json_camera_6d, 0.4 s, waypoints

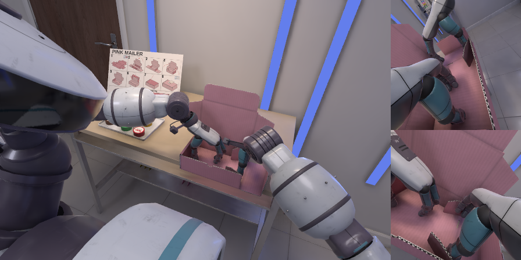R 176 131 858, -15 74 65, 36 -58 73, 90, tips 20 3 153, 30 116 154, 5 112 155. L 44 113 919, -3 81 59, -99 -9 7, 60, tips 21 -18 153, 29 -97 155, 5 -98 155. Base. Camera 1445, 4 -81 -58
{"right": {"position": [0.176, 0.131, 0.858], "rotation": [-0.921, -0.345, 0.181, 0.360, -0.576, 0.734], "gripper": 0.090, "thumb": [0.020, 0.003, 0.153], "index": [0.030, 0.116, 0.154], "middle": [0.005, 0.112, 0.155]}, "left": {"position": [0.044, 0.113, 0.919], "rotation": [-0.105, 0.587, -0.803, -0.994, -0.086, 0.067], "gripper": 0.060, "thumb": [0.021, -0.018, 0.153], "index": [0.029, -0.097, 0.155], "middle": [0.005, -0.098, 0.155]}, "base": [0.000, 0.000, 0.000]}

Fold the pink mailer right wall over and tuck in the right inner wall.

{"right": {"position": [0.140, 0.122, 0.872], "rotation": [-0.922, -0.343, 0.180, 0.358, -0.574, 0.736], "gripper": 0.100, "thumb": [0.023, -0.004, 0.153], "index": [0.030, 0.115, 0.155], "middle": [0.006, 0.115, 0.155]}, "left": {"position": [0.043, 0.122, 0.926], "rotation": [-0.102, 0.585, -0.805, -0.995, -0.072, 0.074], "gripper": 0.060, "thumb": [0.023, -0.017, 0.154], "index": [0.029, -0.098, 0.154], "middle": [0.005, -0.098, 0.155]}, "base": [0.000, 0.000, 0.000]}
